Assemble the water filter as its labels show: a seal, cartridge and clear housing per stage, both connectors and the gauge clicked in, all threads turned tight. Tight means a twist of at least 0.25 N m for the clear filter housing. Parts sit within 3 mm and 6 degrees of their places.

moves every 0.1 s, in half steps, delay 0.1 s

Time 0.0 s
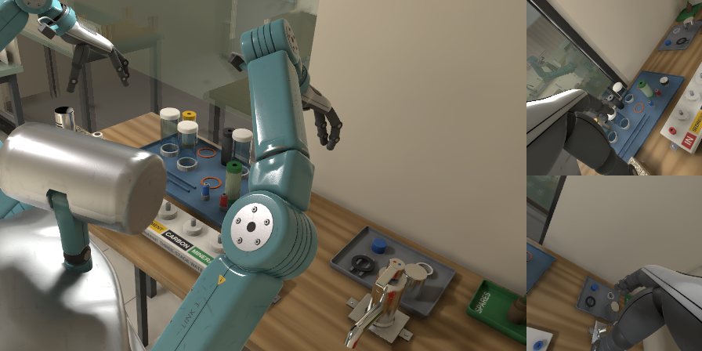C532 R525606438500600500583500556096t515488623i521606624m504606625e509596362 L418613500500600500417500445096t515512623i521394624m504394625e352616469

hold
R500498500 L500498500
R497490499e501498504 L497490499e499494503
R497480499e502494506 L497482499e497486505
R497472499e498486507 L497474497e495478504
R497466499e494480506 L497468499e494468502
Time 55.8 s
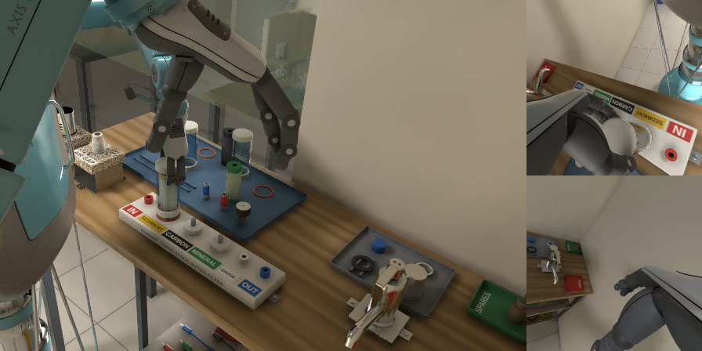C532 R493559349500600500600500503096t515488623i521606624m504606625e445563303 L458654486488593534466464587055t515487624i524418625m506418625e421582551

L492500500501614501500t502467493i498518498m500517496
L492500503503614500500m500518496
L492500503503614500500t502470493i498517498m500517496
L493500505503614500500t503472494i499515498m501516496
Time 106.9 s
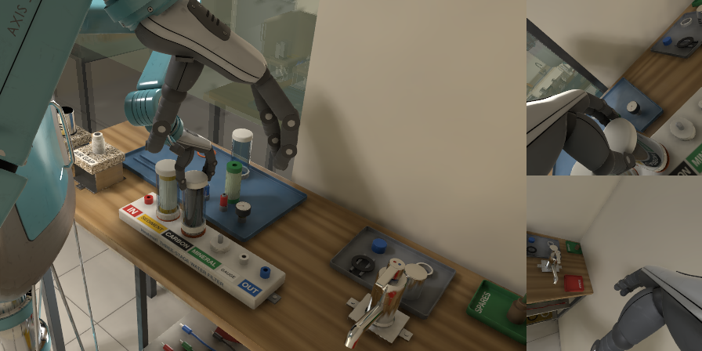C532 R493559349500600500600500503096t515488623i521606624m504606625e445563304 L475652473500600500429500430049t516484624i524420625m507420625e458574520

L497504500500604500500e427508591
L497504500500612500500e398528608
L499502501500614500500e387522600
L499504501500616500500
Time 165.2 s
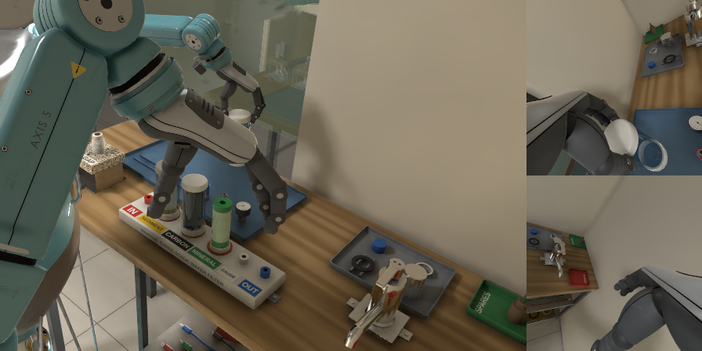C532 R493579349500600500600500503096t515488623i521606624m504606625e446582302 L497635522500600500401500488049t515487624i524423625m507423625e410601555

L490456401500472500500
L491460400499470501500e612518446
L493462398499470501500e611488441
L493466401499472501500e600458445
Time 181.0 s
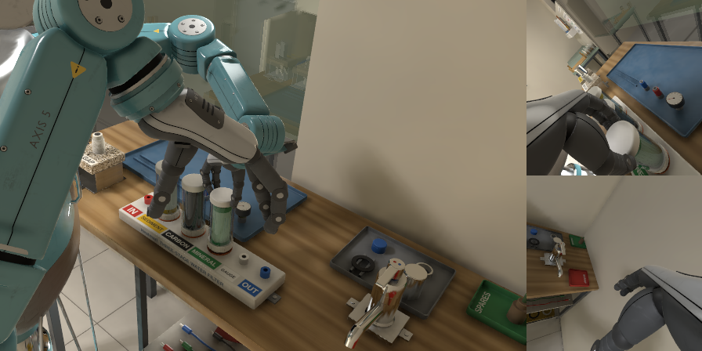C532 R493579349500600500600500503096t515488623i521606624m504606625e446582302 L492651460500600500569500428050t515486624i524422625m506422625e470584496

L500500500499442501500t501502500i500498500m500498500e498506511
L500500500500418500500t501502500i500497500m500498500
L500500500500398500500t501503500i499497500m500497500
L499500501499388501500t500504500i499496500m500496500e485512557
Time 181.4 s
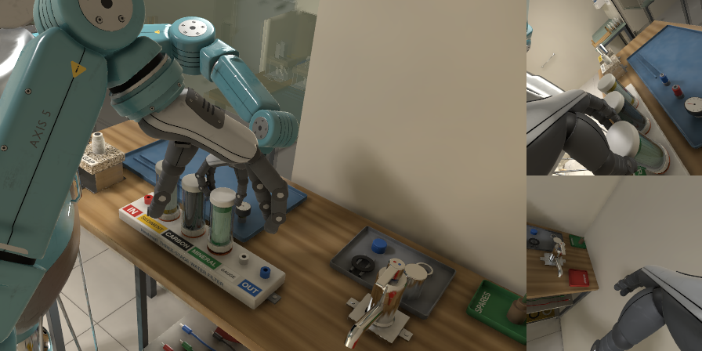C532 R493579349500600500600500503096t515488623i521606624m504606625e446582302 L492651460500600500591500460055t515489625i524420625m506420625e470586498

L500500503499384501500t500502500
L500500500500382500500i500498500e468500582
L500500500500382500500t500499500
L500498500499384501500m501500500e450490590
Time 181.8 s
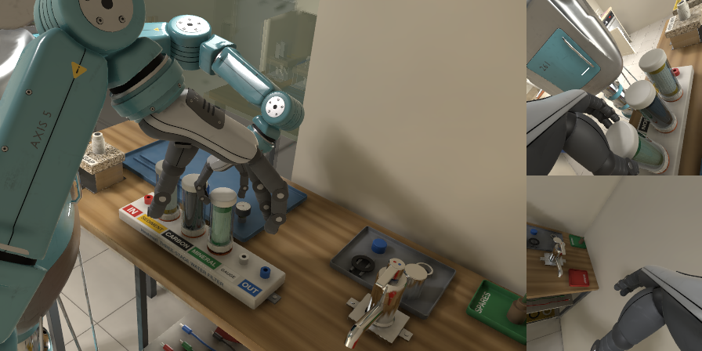C532 R493579349500600500600500503096t515488623i521606624m504606625e446582302 L492651460500600500591500540061t515492625i523416625m506416625e465588512

L500498500499384501500t500499500
L499500501500384500500e438478579
L499500501499386499500
Re500500497 L499498499499396499500e447456546
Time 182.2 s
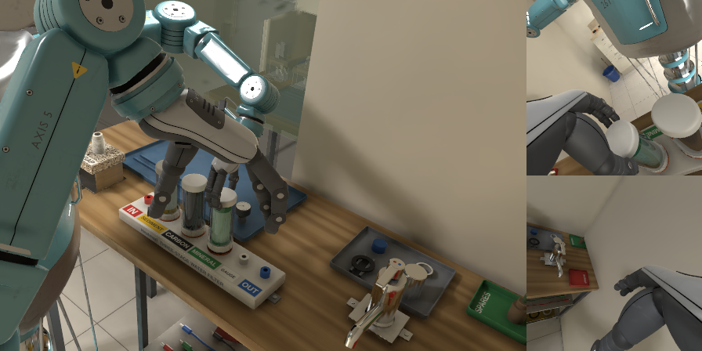C532 R493579349500600500600500503096t515488623i521606624m504606625e447582302 L492651461500600501530499595061t515491625i524416625m507416625e454585530

L497498497497418500500
L500498497497438500500e479446505
L500502500500446500500
L500500500500448500500
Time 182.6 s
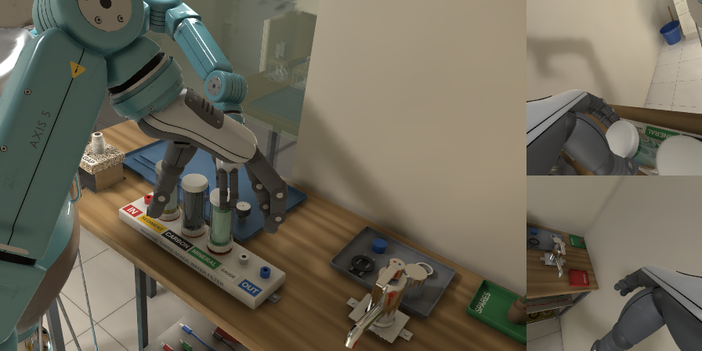C532 R493579349500600500600500503096t515488623i521606624m504606625e447582302 L492651460500600499469501595061t515491625i524416625m507416625e446575536

L499498499500450500500e499442475
L496500499499454501500e497484494
L499500499499456501500e496528516
L501500501500456500500e496554528
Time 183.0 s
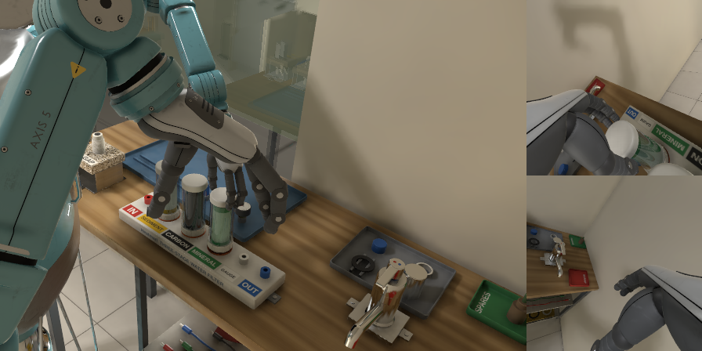C532 R493579349500600500600500503096t515488623i521606624m504606625e447582302 L491651460500600500438500579061t515491625i524416625m507416625e445565532

L504500501500456500500e498556526
L503500500500440500500e508564515
L500500500500412500500e531562490
L501500501500390500500
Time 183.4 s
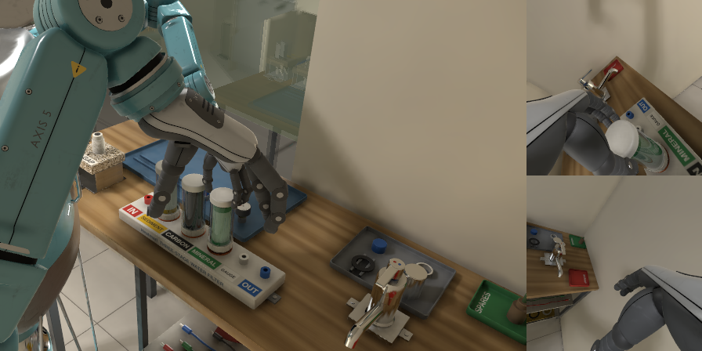C532 R493579349500600500600500503096t515488623i521606624m504606625e447582302 L491651460499600500415500553061t515491625i524416625m507416625e445577537

L503498500500382500500e570510423
L501498499500380500500
L499500499500382500500e568494394
L499502499501382501500
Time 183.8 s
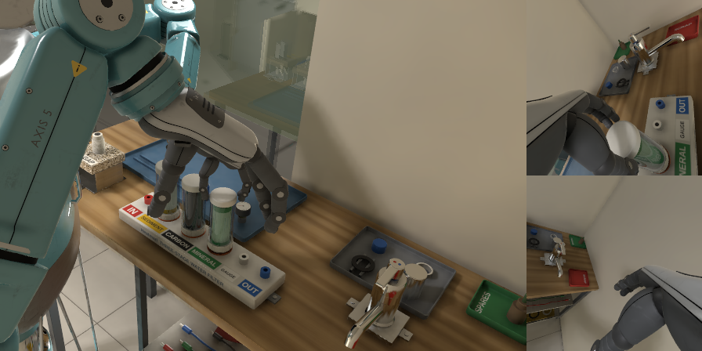C532 R493579349500600500600500503096t515488623i521606624m504606625e447582302 L492651460500600498404499474061t515491625i524416625m507416625e457582524

L500500500503382503500e545488400
L497504500503382503500e533462402
L500500500501382501500
Re501500499 L500496500503408500500e509464435
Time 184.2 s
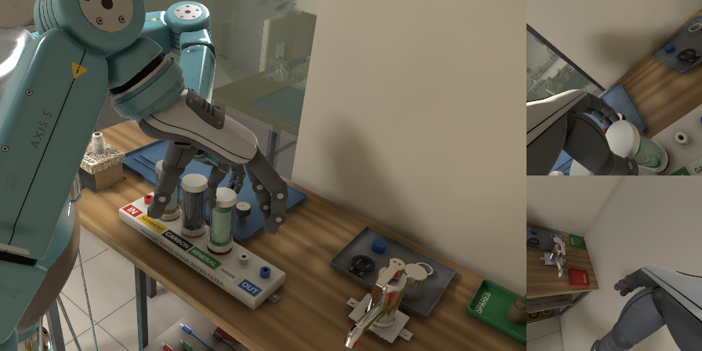C532 R493579349500600499600500503096t515488623i521606624m504606625e446582302 L492652460500600499456499410061t515491625i524416625m507416625e467579504

L500500500501454501500
L501498501501486499500
hold
L500500500
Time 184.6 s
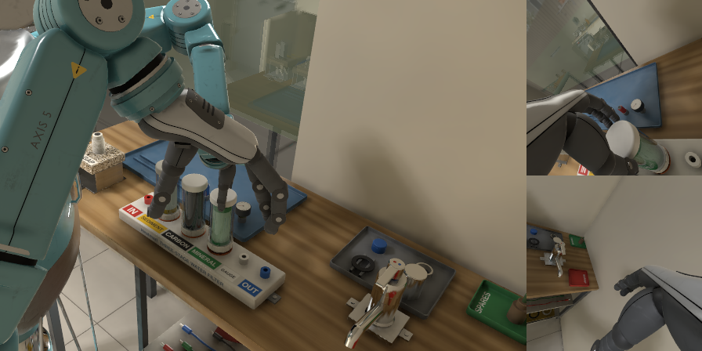C532 R493579349500600500600500503096t515488623i521606624m504606625e447582302 L492651460500600500497500400061t515491625i524416625m507416625e468575496

L500500500500502500500t500498500i500503500m500503500
L500500500500510500500t500495500i500505500m500505500
L500500500500520500500i500505500m500505500
L500500500500536500500t500496500i500505500m500505500
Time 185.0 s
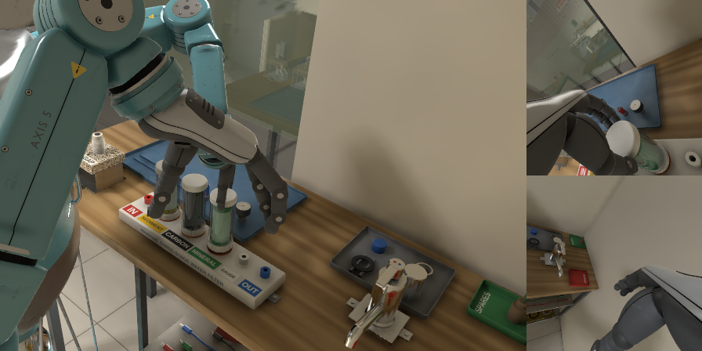C532 R493579349500600500600500503096t515488623i521606624m504606625e447582302 L492651460500600500493500400055t515489625i524419625m507419625e468574496

L500500500500552500500t500494500i500503500m500503500
L500500500500580500500t501480497i499509499m499509498e484474535
L500500500499604499500t502466492i499515497m499515495
L500500500500618500500t502464491i499517497m499516495e466472575
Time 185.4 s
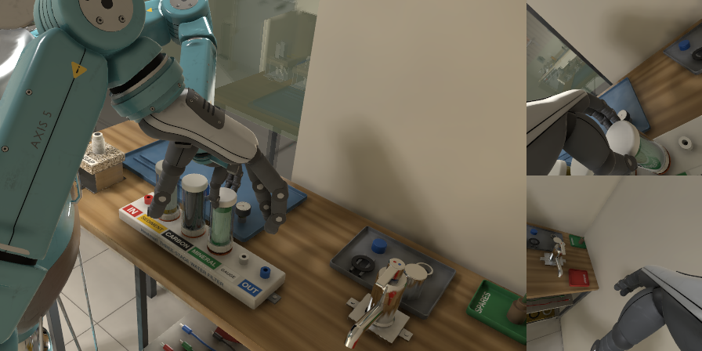C532 R493579349500600500600500503096t515488623i521606624m504606625e446582302 L492651460500600500449500414051t516487625i523421625m506421625e466571500

L501500501500620500500t502463489i499520496m500519494
L500500500500620500500t501464490m500519495
L500500500500620500500t501467492i498518497m500517496e438520612
L500500500500620500500t501474494i498514498m500514497
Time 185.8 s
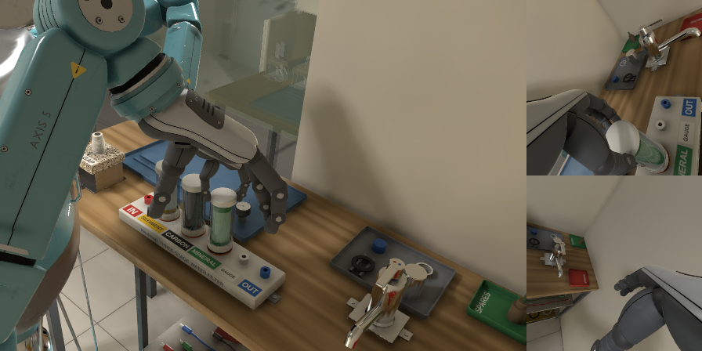C532 R493579349500600500600500503096t515488623i521606624m504606625e446582302 L492651460500600500401500484049t515485624i525422625m506421625e458568518

L499500501500614500500t501481497i498511499m500510498e438502573
L499500501499590499500t500486498i499508499m500508498
L499500501497562500500t500490499i499507500m501507499
L499500501499548501500t500493499i499506499m501506499
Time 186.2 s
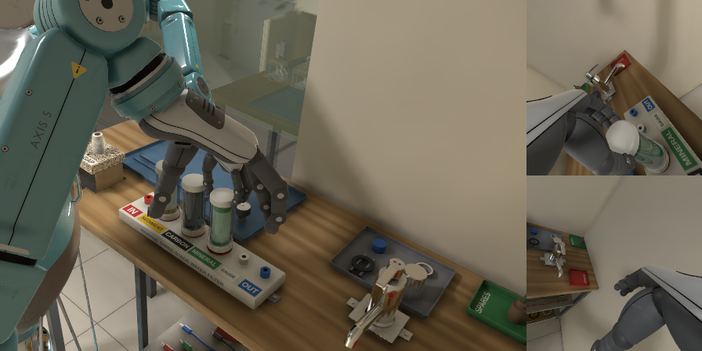C532 R493579349500600500600500503096t515488623i521606624m504606625e446582302 L492651460501600500416501554050t515486624i524421626m506420626e446570533

L499500501500544503500t500490499i499508499m500508498e500456476
L497500500501544501500t501482497i499512498m500512497e506450467
L500500500500540500500t502472494i499517497m500517495e506470476
L501500501500536500500t504464490i498521496m500520494e503510503
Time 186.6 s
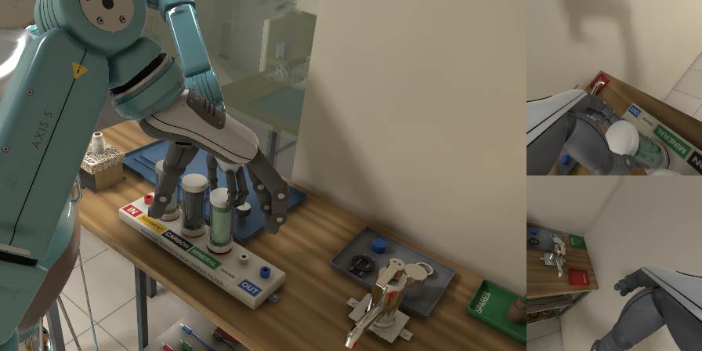C532 R493579349500600500600500503096t515488623i521606624m504606625e446582302 L492651460500600500438500578050t514486624i524421625m506420625e445562530

L501500501500536500500t504465491i498519497
L500500500500536500500t504467492i498518497m499518495e497574538
L499500501500536500500t503470493i498516497m500516496
L499500501500536500500t502476495i498513498m500513497e502560518
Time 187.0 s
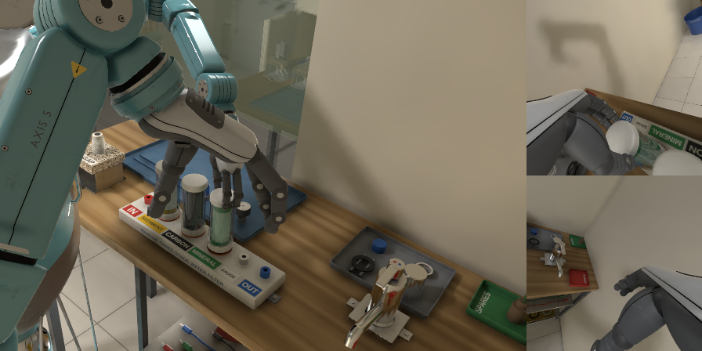C532 R493579349500600500600500503096t515488623i521606624m504606625e446582302 L492652460500600499460501591049t515485624i524422625m506421625e445570534

L499500501500542500500t501484498i499509499m500509498e508562512
L499500501500564500500t501489499i499507499m500507499e518572498
L500500503500588500500t501492499i499505499m501505499
L499500501500606500500i499506499m501506499
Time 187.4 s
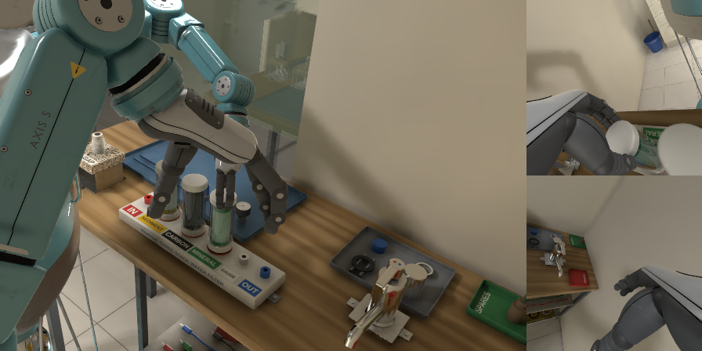C532 R493579349500600500600500503096t515488623i521606624m504606625e446582302 L492651460500600500497500600051t515486624i524421626m506421626e447583536

L500500500501616499500t501486498i499509499m500510498e563524428
L500500500501620499500t502476496i499514498m500514496
L499500501501622499500t503464491i498520496m500520494e561506407
L499500501501622499500e553496404
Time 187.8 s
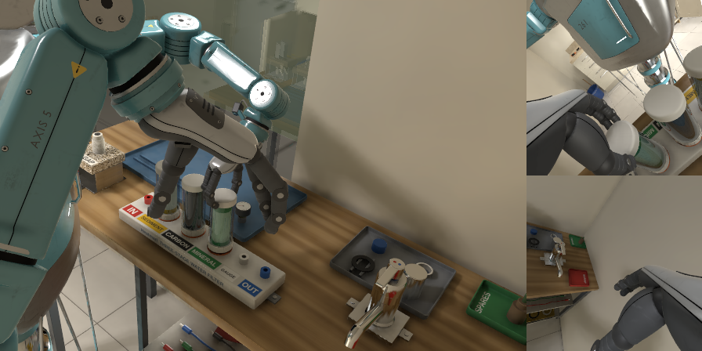C532 R493579349500600500600500503096t515488623i521606624m504606625e446582302 L492652460500600499572500570050t515486624i524421625m506421625e459590523

L499500501501622499500t503465491e543486406
L499500501501620499500t503468492i498517497m499517495
L499500501501620499500t502472494i499515498m499514496e523490431
L500500500501620499500t502477495i499512498m500512497e513484447
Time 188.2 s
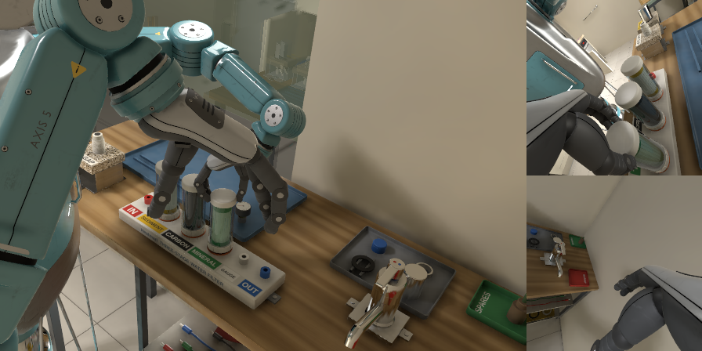C532 R493579349500600500600500503096t515488623i521606624m504606625e447582302 L492652460500600499599499489049t516486625i523422625m506422625e468589505

L500500500501620499500t501482497i499509499m500509498e508460453
L500500500501586501500t501486498i499507499m501507498
L500500500500538500500t500488499i499506500m500506499
L500500500500508500500t500487499
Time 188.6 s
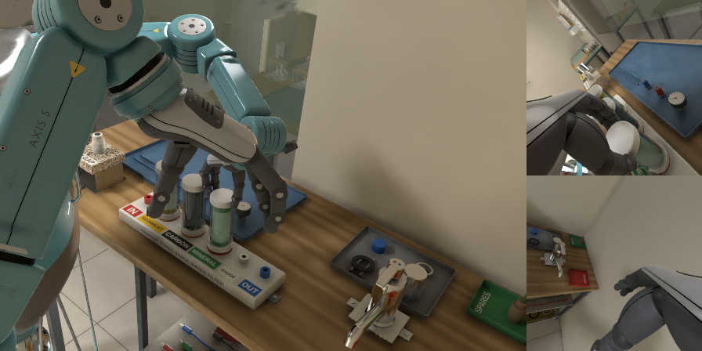C532 R493579349500600500600500503096t515488623i521606624m504606625e446582302 L492652460500600500569500427051t516487624i524422625m506422625e470584495

Lt500481497i499509499m500509498
L500500500t501472495i499514498m500513497
L500500500500496500500t500480497i499510499m500509498
L500500500500486500500t500496500i500502500m500502500
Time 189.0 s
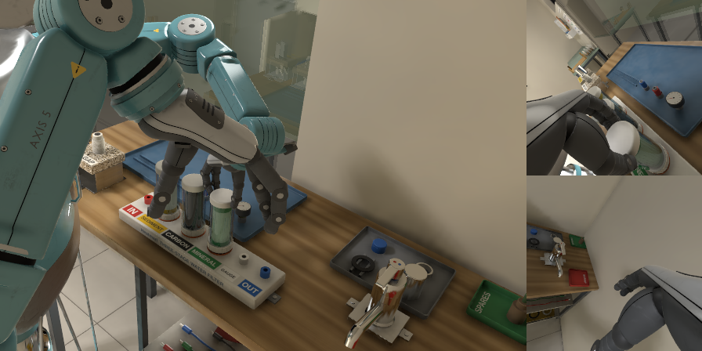C532 R493579349500600500600500503096t515488623i521606624m504606625e446582302 L492652460500600500568500427050t516487625i524422626m506422625e470584495

L500500500499470499500t500501500i500499500m500499500
L500500500499446499500t501502500i500498500m500498500e499502510
L500500500499424501500t501502500i499497500m500498500
L501500501499402501500t501503500i499497500m500497500
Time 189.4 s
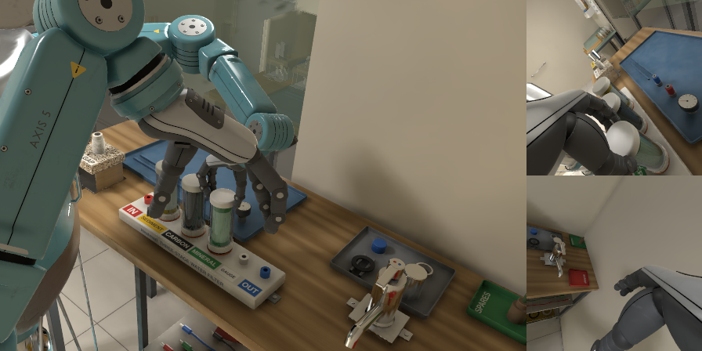C532 R493579349500600500600500503096t515488623i521606624m504606625e446582302 L492652460501600500586499449054t515489625i524420626m506420626e470584496

L501500501500388500500t501505500i500496500m500496500e487510553
L499500501500384500500t500502500
L499500501499384501500e469500581
L499500501499384501500t499499500
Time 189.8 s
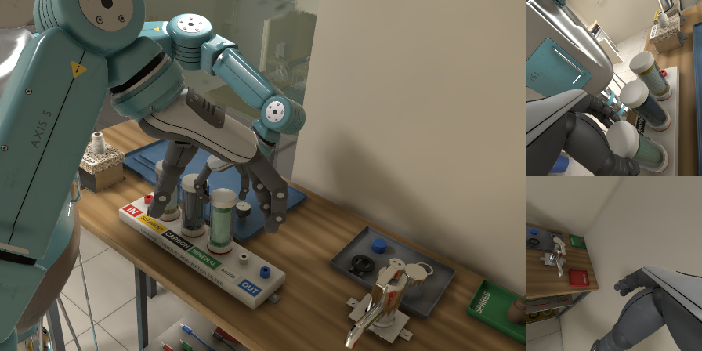C532 R493579349500600500600500503096t515488623i521606624m504606625e446582302 L492652460501600500599499516062t516493625i524416626m506416625e467586506

L500498500500382500500e452492591
L500500500500382500500t499499500
L499500501499382501500e438478582
L499500501497384500500
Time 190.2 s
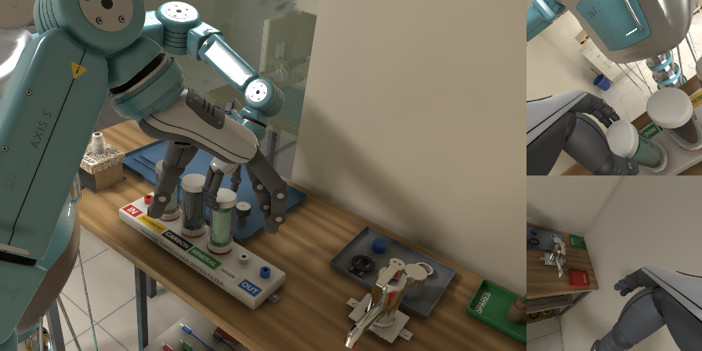C532 R493579349500600500600500503096t515488623i521606624m504606625e446582302 L492652461500600501544499590061t515492625i524416626m506416625e458585525

L499500499499392499500t500499500e445452548
L497498497499416499500
L499498499497438500500
L501500499499446501500
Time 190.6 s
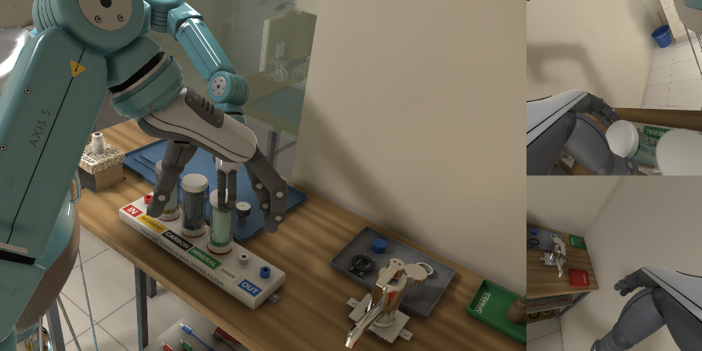C532 R493579349500600500600500503096t515488623i521606624m504606625e446582302 L492652460500600500476500597060t515491625i524416626m506416625e447576535

L501500499500448500500e500416462
L499498499500454500500e502420456
L497498500499460501500e499460477
L497500500499464501500e495510512
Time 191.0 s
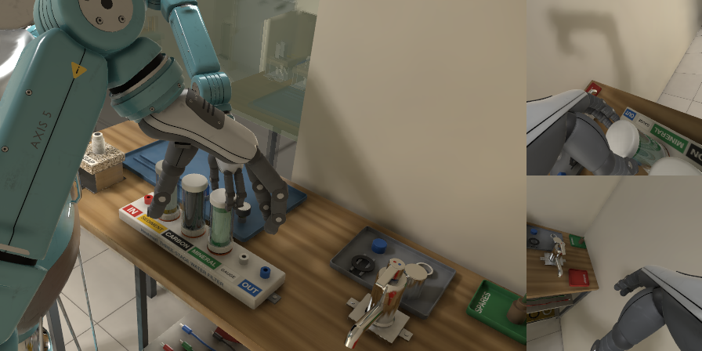C532 R493579349500600500600500503096t515488623i521606624m504606625e447582302 L492652460500600500444500583060t515491625i524416626m506416625e446562530

L501502501500464500500
L503500500500464500500e496552531
L503498500500464500500e497552527
L500500500500464500500e499552521
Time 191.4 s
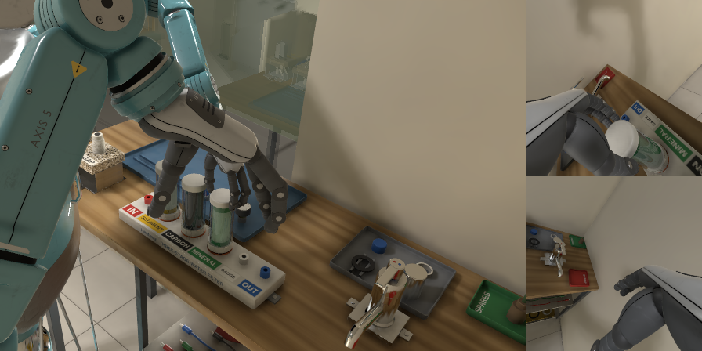C532 R493579349500600500600500503096t515488623i521606624m504606625e446582302 L491652460500600499425500566060t515491625i524416626m506416625e445567533

L500502500500442500500e510564512
Re501500499 L501502501500410500500e532564489
L501498501500390500500
L501498499500384500500
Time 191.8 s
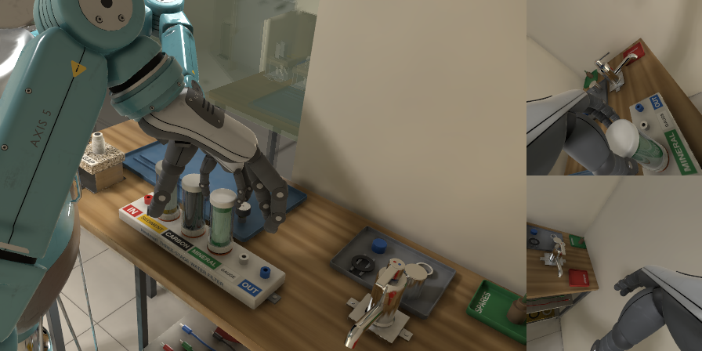C532 R493579349500600500600500503096t515488623i521606624m504606625e446582302 L492652461500600499402500522060t515491625i524416626m506416625e448580535

L500500497500382500500e574502402
L500502500501382501500e566492395
L501500501501382501500
L499500501503382503500e541492408
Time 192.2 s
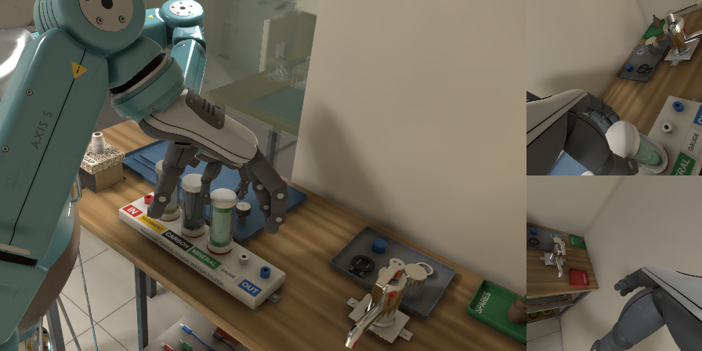C532 R493579349500600500600500503096t515488623i521606624m504606625e447582302 L492652460500600498419499442060t515491625i524416626m506416625e461582518

L497502500503382503500e531464404
L499498499503384500500e517446407
L500498497501416499500e507462439
L500496500500462500500
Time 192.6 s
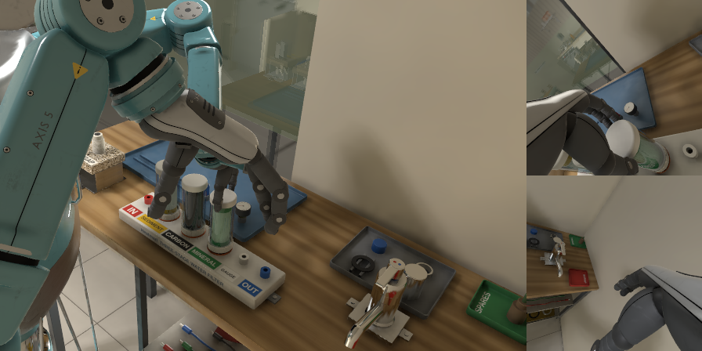C532 R493579349500600500600500503096t515488623i521606624m504606625e447582302 L492652460500600499488500401060t515491625i524416626m506416625e468577499

hold
L501500501500500500500
hold
hold
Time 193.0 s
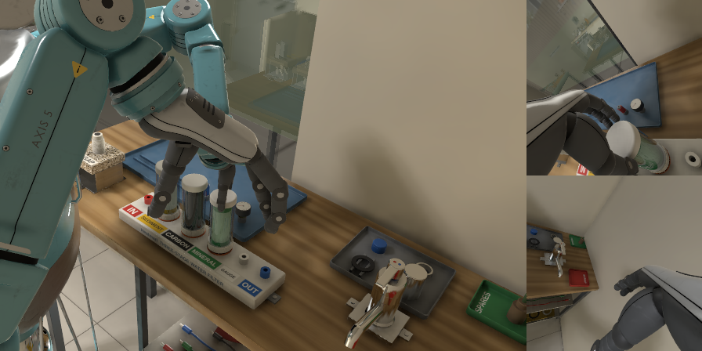C532 R493579349500600500600500503096t515488623i521606624m504606625e447582302 L492652460500600499497499400060t515491625i524416626m506416625e468575496

L500500500500508500500t500497500i500503500m500504500
L501500501500520500500t500496500i500504500m500505500
L501500501500536500500t500496500m500505500
L500500500500552500500t500501500i500504500m500504500
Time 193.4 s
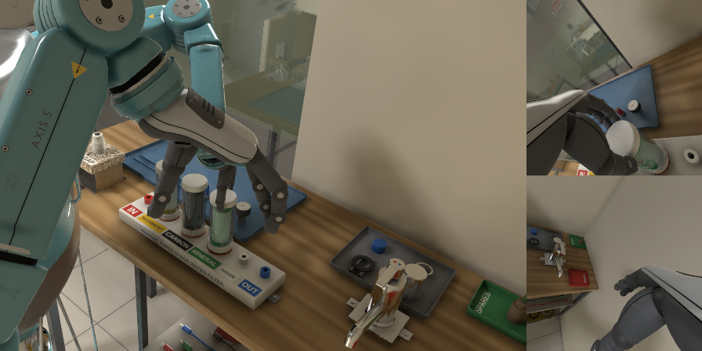C532 R493579349500600500600500503096t515488623i521606624m504606625e447582302 L492652460500600499487499401055t515489625i524419626m506419626e468574496

L500500500500580500500t500493499m500503499e484474535
L501500501500604500500t501479497i499509499m500509498
L500500500500616500500t502466492i499515497m500515495
L500500500499620499500t502464491i499517497m500517495e457482588
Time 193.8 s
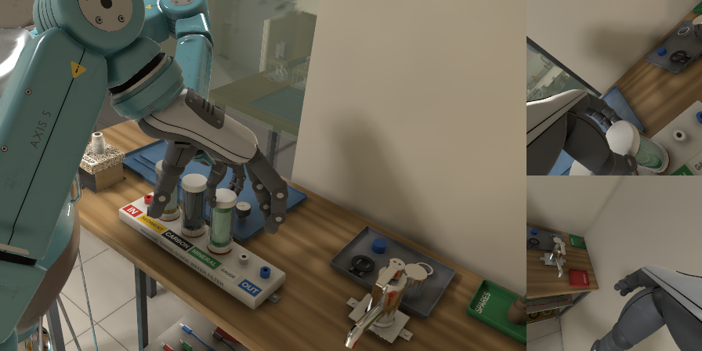C532 R493579349500600500600500503096t515488623i521606624m504606625e446582302 L492652460500600500432499427051t516486624i524421626m506421625e465570503

L500500500499620499500t502463490i498519496m500520495e446496606
L500498500500620500500m500519495e438520612
L500500500500620500500t502468492i498516497m500517496
L499500501499616499500t501475495i499513498m500514497e437496572
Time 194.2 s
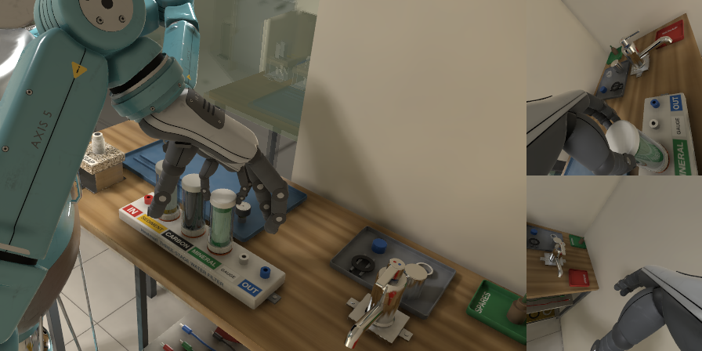C532 R493579349500600500600500503096t515488623i521606624m504606625e446582302 L492652460499600500400499505049t516485624i524422625m506422625e455570523

L499498501499590499500t501482497i499509499m500510498
L500500500500560500500t500487498i499507499m500508498
L499500499500546500500t500491499i499506499m500507498
L497500500500542500500t500492500i499505500m500506499
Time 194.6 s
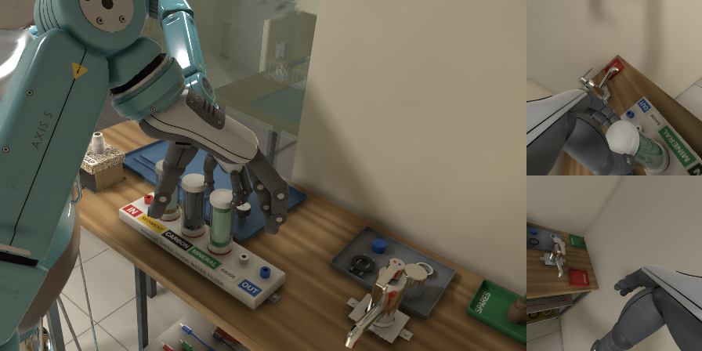C532 R493579349500600500600500503096t515488623i521606624m504606625e447582302 L492652460500600500420500560050t515486624i524421626m506421626e446568533

L497500500500542500500t501488499i499508499m500509498
L499500501500540500500t502477496i499513498m500514497e505468477
L501500501500536500500t504466491i498520496m500520494e503504500
L501500501500536500500t504464490m500521494
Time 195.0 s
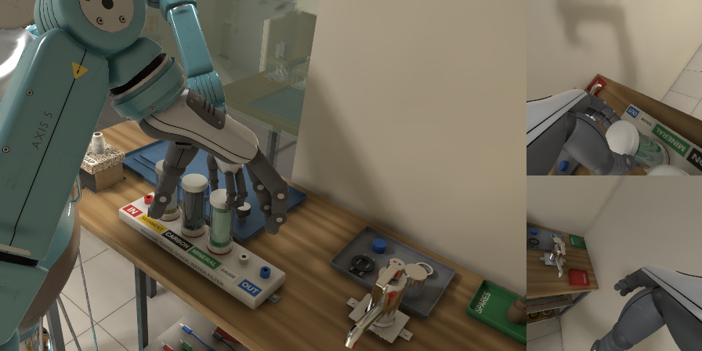C532 R493579349500600500600500503096t515488623i521606624m504606625e447582302 L492652460501600500441501581050t515485624i524421625m506421626e446561529

L500500500500536500500t503466491i498518497m500519494e497566536
L500498500500536500500t502470493i498517497m500517495
L499498501500536500500t502475495i498514498m500514497e498566526
L499500501500538500500t501482497i499511499m500511498e502564518
